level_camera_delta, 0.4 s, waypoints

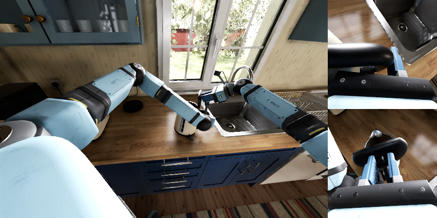R 229 308 528, -73 54 41, 48 0 87, 23. L 274 458 525, 45 46 77, 87 -2 -50, 25. Camera 590, 0 59 80, 100 0 0

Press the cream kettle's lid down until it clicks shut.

R469502510500500500497 L499496498502500505475
